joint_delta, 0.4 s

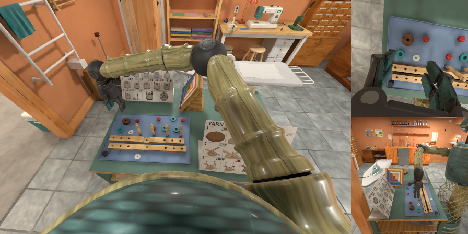R joints 101 -12 74 76 105 76 -89, 648 378 1010, -1 -1 -100, -13 -99 1, 66. Torso joints 720. Base. Head 3 50. Camera 127 5 1564, 64 4 -77, 6 -100 0

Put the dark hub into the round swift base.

R429461458402467467465500 B500500500
